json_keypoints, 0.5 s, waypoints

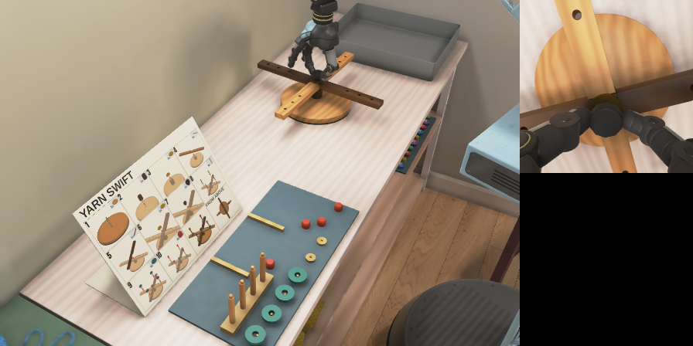R 804 -41 121, 2 -1 -100, 99 -11 2, 28, tips 0 -27 175, 30 98 175, 0 24 177, -30 100 174. Base. Camera -171 1125 1006, 55 -52 -65, -69 -73 -1
{"arm": {"points": [802.2, -40.5, 240.8, 780.2, -38.5, 120.4, 828.2, -43.8, 121.2], "thumb": [0.0, -27.2, 175.1], "index": [30.3, 97.6, 174.8], "middle": [0.0, 24.4, 177.1], "ring": [-30.3, 99.5, 174.1]}, "base": [0.0, 0.0, 0.000]}

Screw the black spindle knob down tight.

{"arm": {"points": [802.4, -40.3, 240.7, 787.7, -39.3, 120.4, 820.9, -42.4, 121.0], "thumb": [0.0, -7.2, 168.1], "index": [30.3, 95.3, 176.2], "middle": [0.0, -5.6, 165.1], "ring": [-30.3, 94.1, 176.1]}}
